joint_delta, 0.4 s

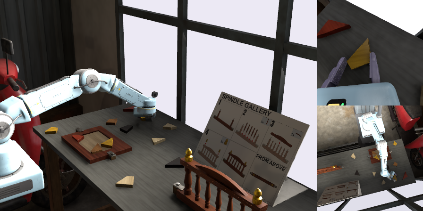R joints -9 74 -15 54 -77 -50 -93, 840 150 21, 53 59 -61, 74 -67 0, 57. Torso joints 537. Base. Camera -261 -1470 842, 54 76 -36, 81 -58 -1

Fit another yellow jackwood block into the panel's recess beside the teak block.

R500496499502499499502493 B500500500
